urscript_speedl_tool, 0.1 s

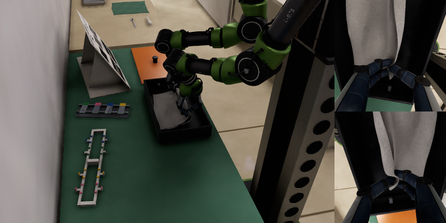R 40 806 1240, -8 100 -2, -97 -8 -21, 0, tips 0 3 141, 12 14 144, -12 14 145. L 77 805 1066, -10 100 -2, 97 10 21, 0, tips 0 6 140, 12 -5 144, -12 -6 144. Base. Camera 864, 0 60 80, 100 0 0

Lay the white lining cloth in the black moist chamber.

speedl(in_tool([0.001, -0.065, 0.019, 0.05, 0.07, 0.01]), a=5) # right
rq_move(255) # right
set_thumb([0.000, 0.000, 0.000]) # right
set_index([0.000, 0.000, 0.000]) # right
set_middle([0.000, 0.000, 0.000]) # right
speedl(in_tool([-0.007, 0.064, 0.016, -0.15, 0.00, 0.00]), a=5) # left
rq_move(255) # left
set_thumb([0.000, 0.000, 0.000]) # left
set_index([0.000, 0.000, 0.000]) # left
set_middle([0.000, 0.000, 0.000]) # left
set_base([0.000, 0.000, 0.00])
